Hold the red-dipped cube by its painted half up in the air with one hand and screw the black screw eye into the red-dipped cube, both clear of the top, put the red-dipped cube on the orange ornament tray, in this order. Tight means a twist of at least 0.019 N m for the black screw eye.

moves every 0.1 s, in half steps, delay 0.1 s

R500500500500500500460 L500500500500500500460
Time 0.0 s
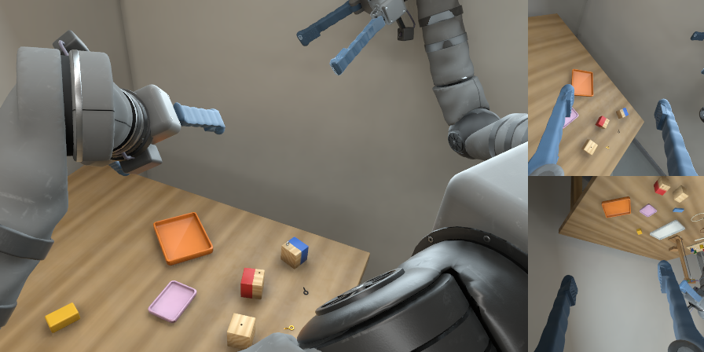C535 R527571452424560473537505407124e607602435 L472576377510560579590461518124e440588265

R501506494496502495460 L503506500498504501460
R499518486491506491460 L507516503498512504460
R499532471483512483460 L512530506495524506500
R501546460477516475460 L517542510493534510460
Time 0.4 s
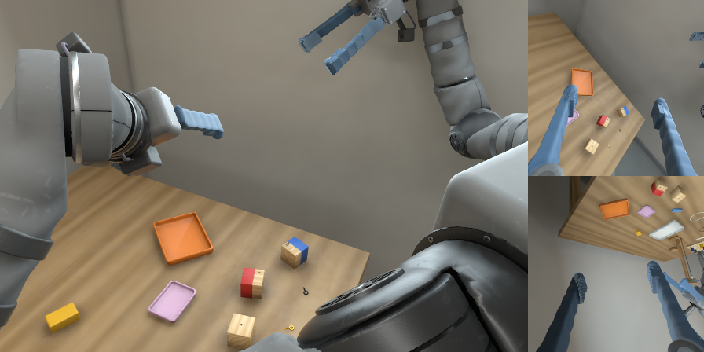C535 R527573450426561473535501406082e607602435 L472578377512561578592463515103e440588265

R500556453473520470460 L521548512491540511481
R501560450472520468460 L521552512492542513500
R500560448471522467461 L521554512494544512500
R501560447473522465500 L521554512495544511500
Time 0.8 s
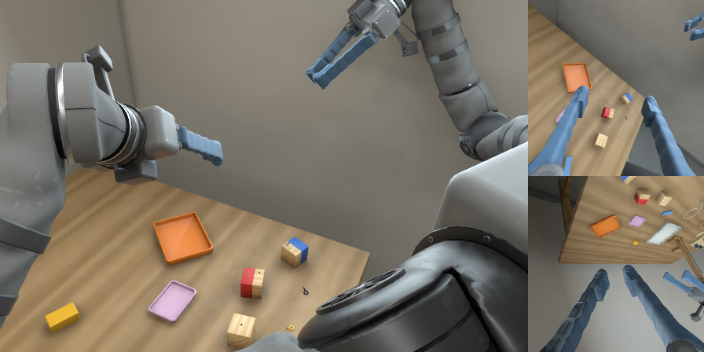C535 R527583441435570470520478404005e614603435 L476587379527566570595470492073e440590267

R501560447474524467500e521502502 L521554512497546510500
R501560447475526466500e516502501 L523554511497546510500
R501560447475526466500 L523552511499546508500
R501560447477526465500 L523552511500546507500
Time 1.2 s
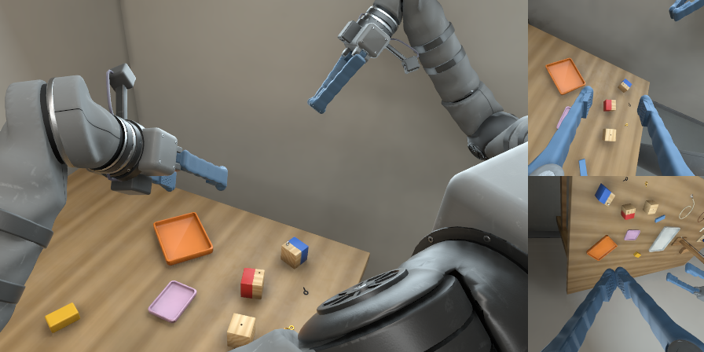C535 R527592433444576468503464407000e617603436 L479595381539569561592475469070e440592270

R501558447480526465500 L521552512502546506500
R500558448480528465500 L521554512502546506500
R500558448481530464500 L521554512504546505500
R501558447483530466500 L523552511502544503500
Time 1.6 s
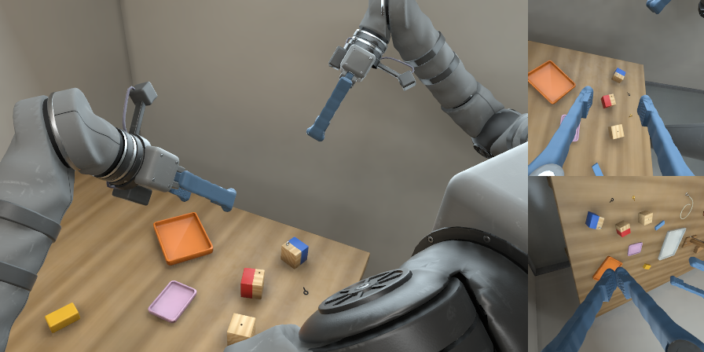C535 R527602424455583467480454414000e619602436 L483604383552570549581478445070e440595276

R503558449484530465500 L523552511504544502500
R503560449484530465500 L521552509506546501500
R500558448487530465500e486496501 L520552510507546500500
R500558448487532465500 L520552510509546499500
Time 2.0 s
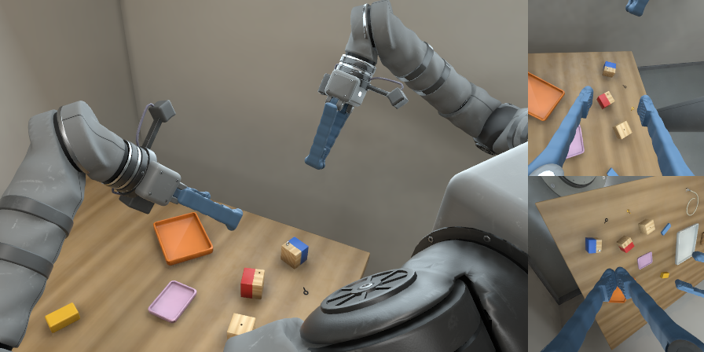C535 R527612415467588465455453424000e619600437 L487613385563570535563481425070e440598283

R501558447490532465500 L521552512509544496500
R503558449490532465500 L521552512509544496500
R501558447491532464500 L520552510511544495500
R500558448494534465510 L520552510513544493500
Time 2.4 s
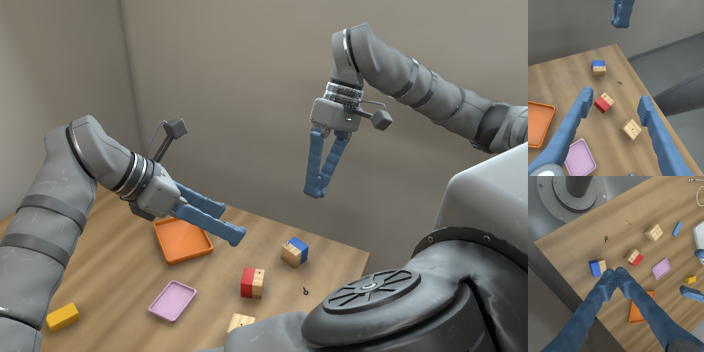C535 R527622406479591465433460438000e616600437 L490622387572566521541484410070e441601292

R500558448494534465507 L520552510511544492500
R503558449497534465500 L520552510513544491500
R503558449497534465500e463500493 L520550510513542491500
R501558447499534464500e459502490 L520552510513542488500
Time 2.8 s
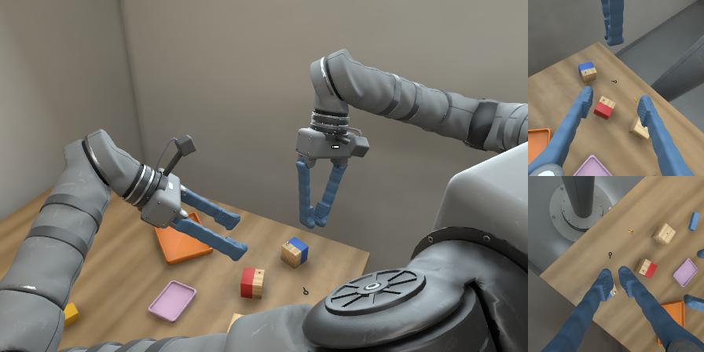C535 R527632398492593465415475454010e611598437 L494631388579561505515489402070e443602301

R499554451500532466500 L520548510513540488500
R500548456502528469500 L517544510513536488500
R501540464502524476500 L513536508512528489500
R502532472502518482500 L511528505509522491500
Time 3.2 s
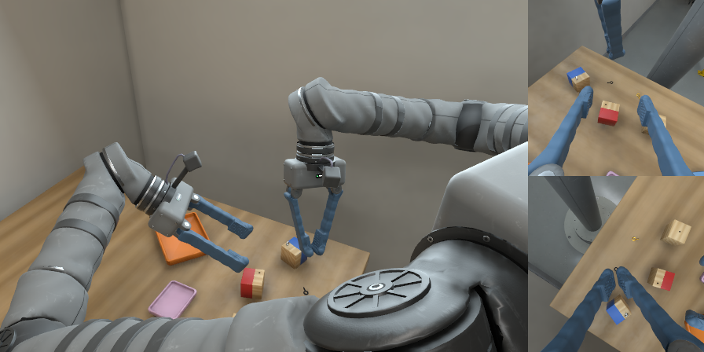C535 R527641389504594465405493471004e603598436 L497639390583555491492497400070e446604311

R502520482502512489500 L508518504505514496500
R500510490501506494500
hold
L500502500500500500500
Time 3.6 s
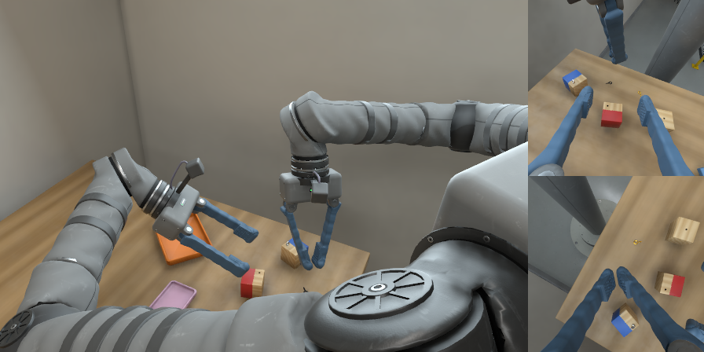C535 R527645386508593465403500478004e600598435 L498642391584553486484500401070e448604316

hold
hold
hold
R500514500
R500528500
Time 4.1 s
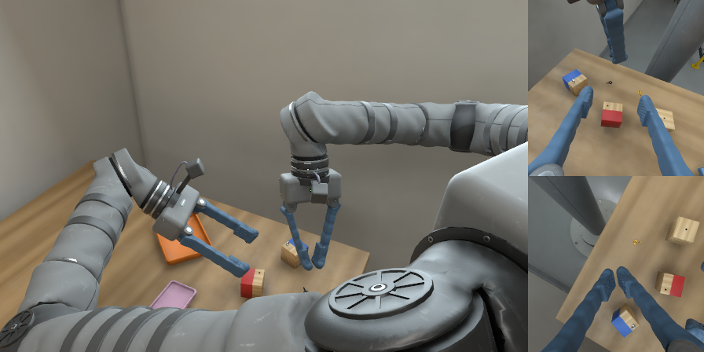C535 R527645386508593465402500478004e600598435 L498642391584553486484500401070e448604316

R503548500500498500500
R503562500
R503564500500496500500
R503560500e508546477
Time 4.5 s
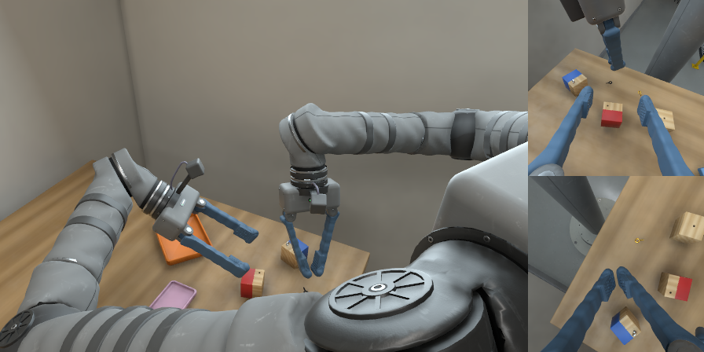C535 R527652386508593465403500477004e601602433 L498642391584553486484500401070e448604316

R502548499500498500500
R502536499
R500520500
R500510500
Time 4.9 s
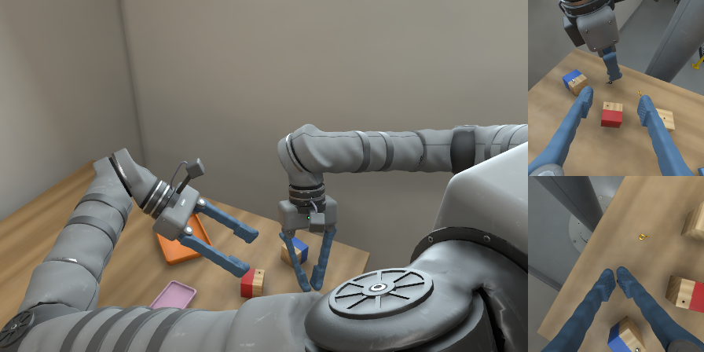C535 R528660386509593465403500476004e602609430 L498642391584553486484500401070e448604316

hold
hold
hold
R500506500
R501514502500498500500
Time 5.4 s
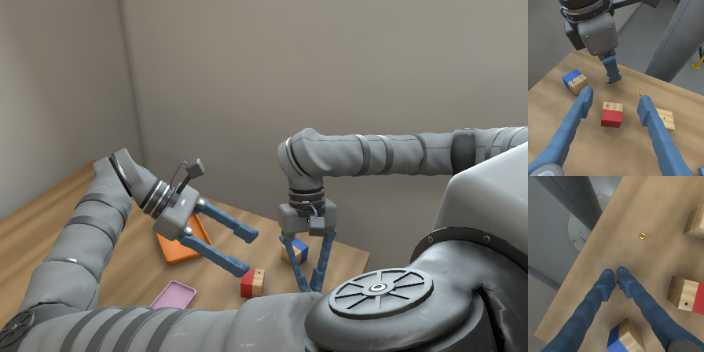C535 R527662386509593465403500476004e602610429 L498642391584553486484500401070e448604316

R501516502
R500516500
R500514500
R500514500
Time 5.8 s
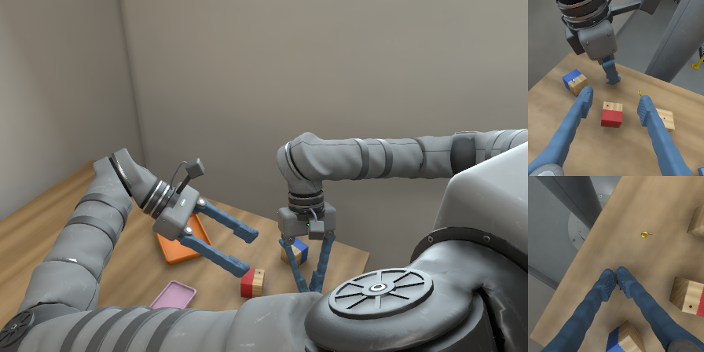C535 R528664386509593465403500475004e603611428 L498642391584553486484500401070e448604316

hold
hold
hold
R500508500
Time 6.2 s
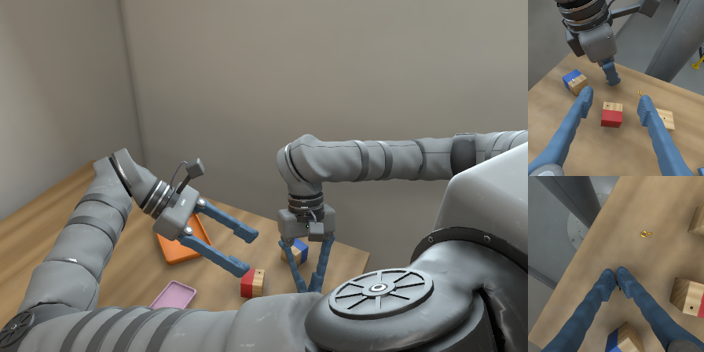C535 R527665386509593465403500475004e603612428 L498642391584553486484500401070e448604316

hold
R499508498
R499508498
R499508498
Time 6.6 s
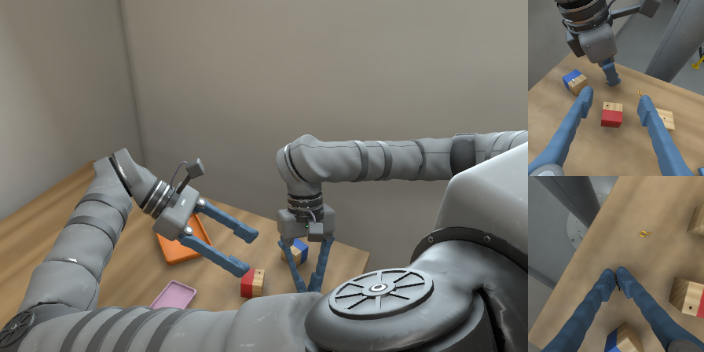C535 R527665386509593465403500475004e602612428 L498642391584553486484500401070e448604316

R499508498
hold
R500506500
R500506500500500500497
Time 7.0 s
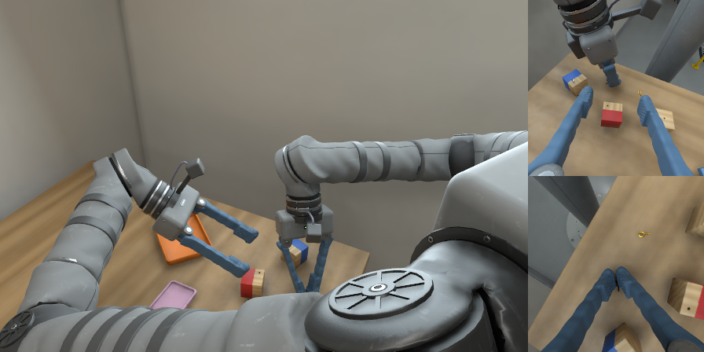C535 R526665386509593465403500475003e602612428 L498642391584553486484500401070e448604316

R500506500
R497506500
hold
hold
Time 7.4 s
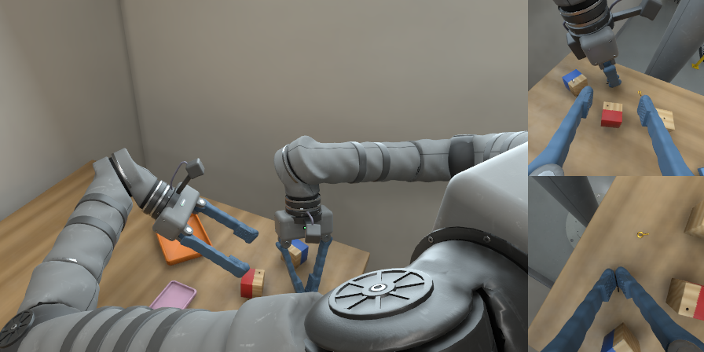C535 R526665386508593465403499475001e602612427 L498642391584553486484500401070e448604316

R498506501
hold
R497506500
R497506500
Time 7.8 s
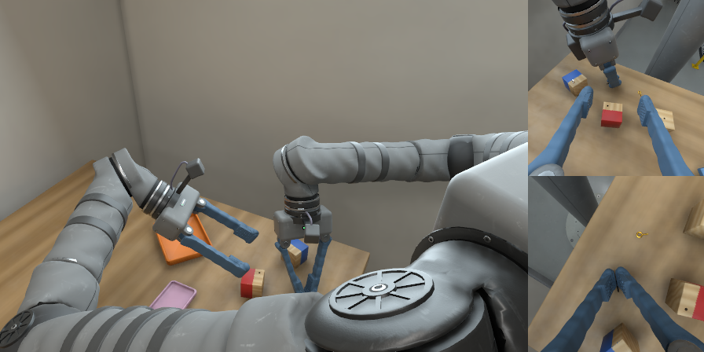C535 R526665386509593465403500475001e601612427 L498642391584553486484500401070e448604316

hold
R497506500
hold
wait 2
R500480500 L500516500500500500492
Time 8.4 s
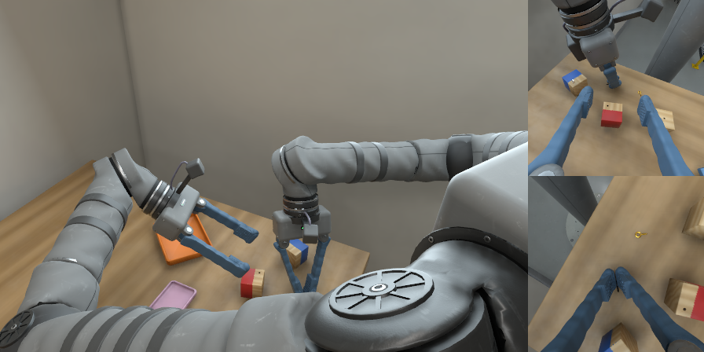C535 R525665386509593465403500475001e600612427 L498642391584553486484500401070e448604316

R500452500 L502534499500498500500
R497414500500502503500 L504558499
R494396502501506504500e492438533 L504574499502496499500e519536496
R484398505500516510500e503450528 L503578500
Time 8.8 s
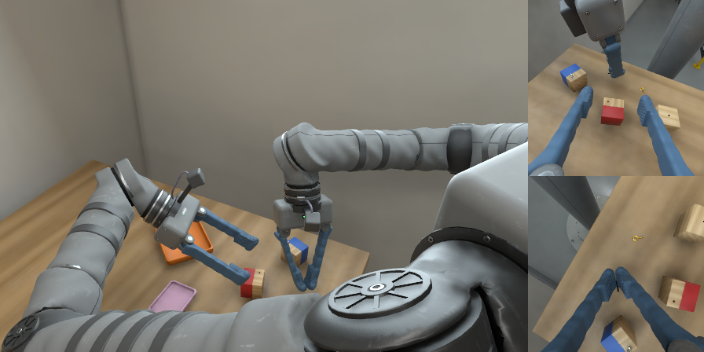C535 R525656386508594466403499476001e600607430 L499648390584553487484500401067e449606316

R475414506500526517500 L502572499
R467428506496534522500 L500558500
R461436508496538525500 L502544499
R460440509494540526500 L500526500
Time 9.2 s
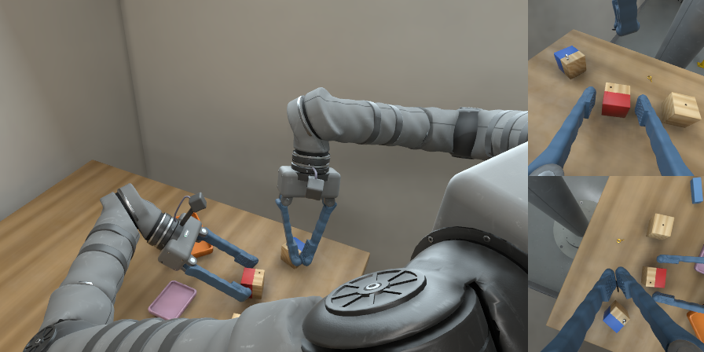C535 R520642387493594465401489491001e602601434 L499660390584552488486500401062e452611316

R457442509493540527500 L500512500498500501460
R458444510490540527500 L500504500498500501460
R458444510487540527500e528524495 L500500500500500500460
R458444510484538526500
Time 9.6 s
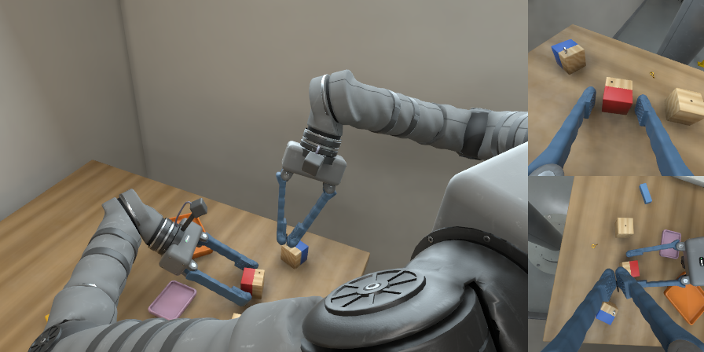C535 R513632388470589466405474515001e607602435 L499662390584553488486500401062e453612317

R457444512484538526500 L500498500500500500460
R457446512482538526500 L500500500500500500461
R461450511482536523500
R471464508487526517500 L500500500
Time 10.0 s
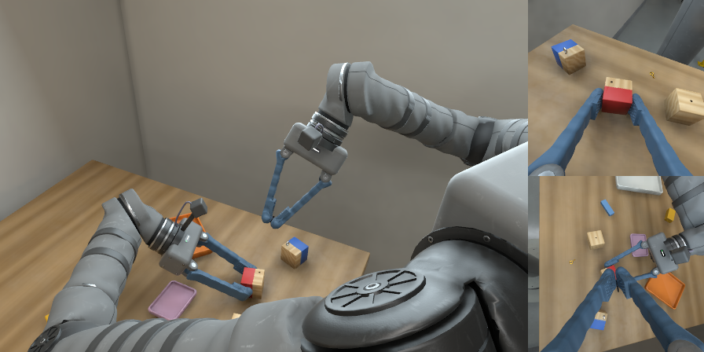C535 R506622390450580467415463539001e610606433 L499662390584553488486500401038e453612317

R485480503493514510500
hold
hold
hold
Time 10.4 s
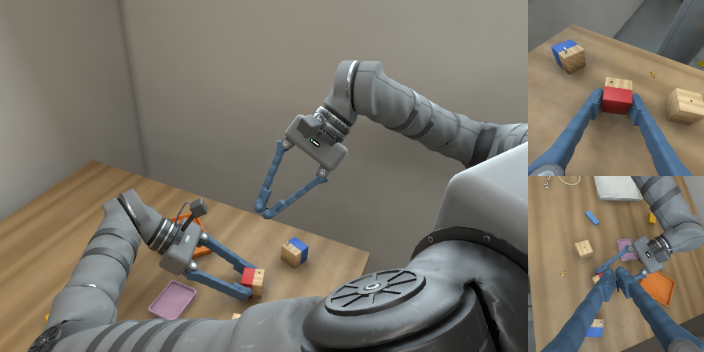C535 R503619391443576468421460547001e612608432 L499662390584553488486500401038e453612317

hold
hold
R486484505493512507500 L500474500
R471466508486524515500 L498446501
R459452512479532522500e502534479 L495414506503496493500
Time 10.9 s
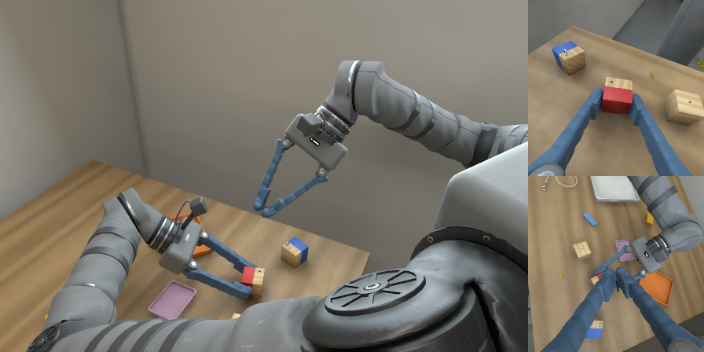C535 R502618392440574469424460551001e612609432 L499660390584553488486500401038e452611317

R458448513478534524500e498540474 L491396511504494485500
R456448514476536525500 L481392518505492472500
R456448514476536525500 L475394528507490463500
R455448516474534526500 L472396533509488454500
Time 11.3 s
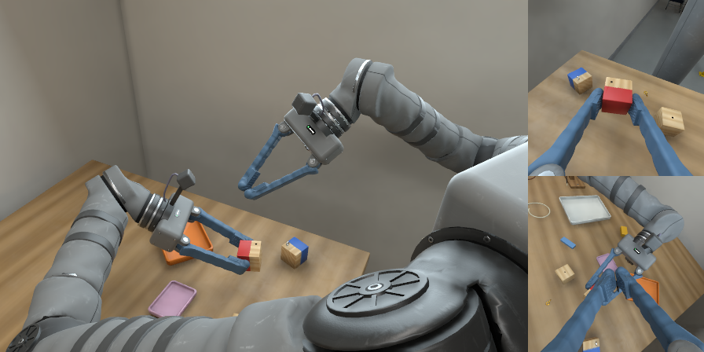C535 R495609394425561474442459570001e612614429 L497643393589545492489504401038e449608315

R456448514475534528500 L472396533510486453500
R456450517474532529500 L470398534510484453500
R456448517474532529500 L469400532510484456500
R456450517473532527500 L471408531510486459500
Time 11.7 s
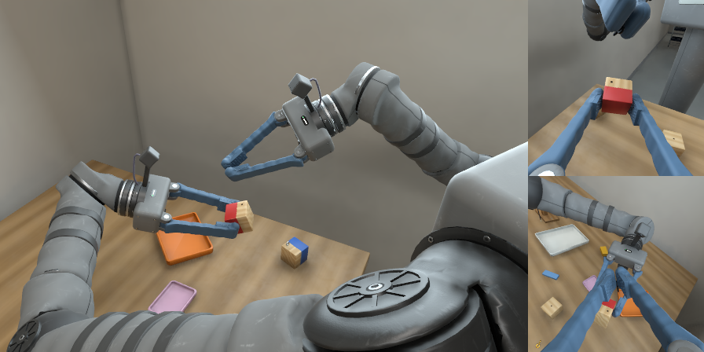C535 R487600397413545482463463585001e610621423 L492626398598520502500510401038e450607317

R456448517474532529500e466552436 L474416526509488461500
R455450516472530530500e460554428 L481432521508490470500
R458454518474530529500 L485452516505492476500
R476478518480524524500 L491472509
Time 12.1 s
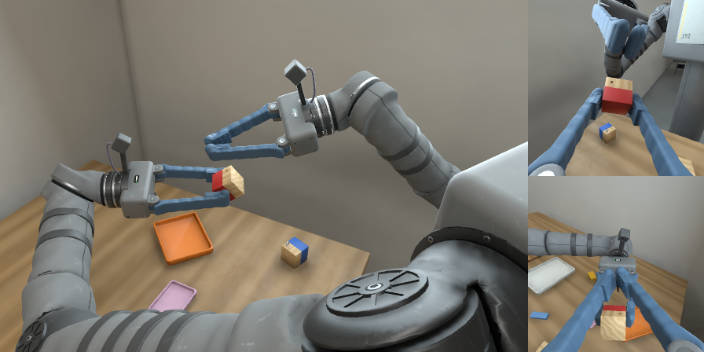C535 R480592400404528492484473595001e604629414 L488612403600499509509514401038e451608318

R496504518486518518500
R513524515
R521532512
R517524507 L500500500
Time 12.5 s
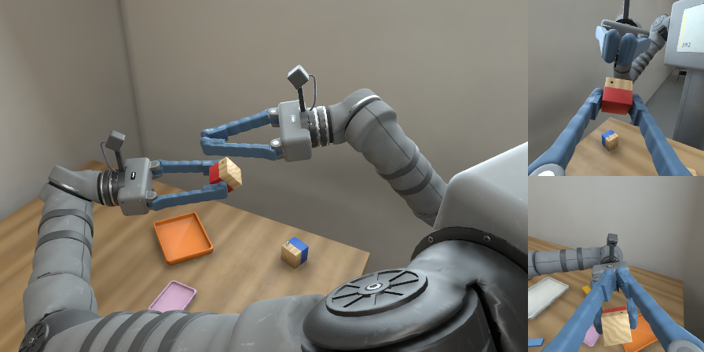C535 R479592403402518500496480598001e604636404 L487610404599494510511515402038e452609319

hold
hold
R501502502
hold
hold
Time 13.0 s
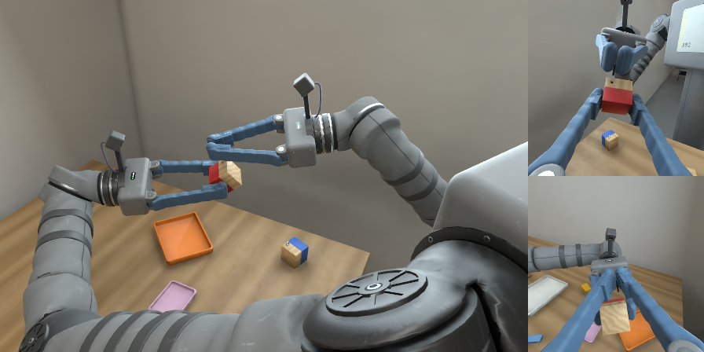C535 R481594403402518500496480598001e608638403 L487610404599495510511515402038e452609319

hold
R503504500501500504500
R506506501500498507500
R507508503500498510500
R507508503501498512500
